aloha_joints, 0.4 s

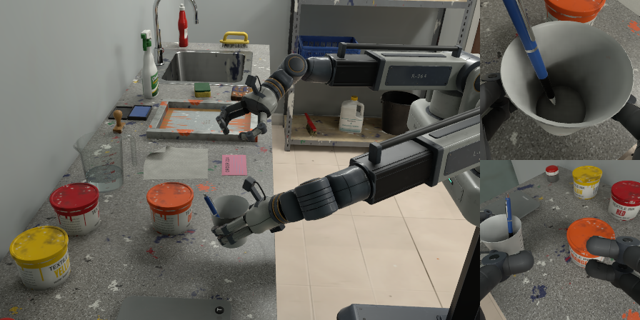R joints -17 94 101 41 -43 44, 694 144 231, 60 66 -46, 73 -68 -2, 44, tips 0 -31 130, 12 30 130, -12 30 131. L joints 30 85 124 52 -67 15, 679 328 106, 65 -46 -60, -54 -84 6, 70, tips 0 47 145, 12 -41 147, -12 -39 146. Torso joints 704. Camera 632 1150 724, 3 -87 -49, -100 -5 2
[0.523, 1.481, 0.124, 0.903, -1.176, 0.270, 0.55, 0.000, 0.047, 0.145, 0.012, -0.041, 0.147, -0.012, -0.039, 0.146, -0.298, 1.648, 0.101, 0.720, -0.757, 0.763, 0.35, 0.000, -0.031, 0.130, 0.012, 0.030, 0.130, -0.012, 0.030, 0.131, 0.704]

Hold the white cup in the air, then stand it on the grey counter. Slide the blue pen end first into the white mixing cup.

[0.548, 1.398, 0.083, 0.947, -0.898, 0.286, 0.44, 0.000, 0.040, 0.145, 0.012, -0.035, 0.146, -0.012, -0.033, 0.146, -0.300, 1.656, 0.098, 0.687, -0.763, 0.776, 0.35, 0.000, -0.031, 0.130, 0.012, 0.030, 0.131, -0.012, 0.030, 0.130, 0.704]
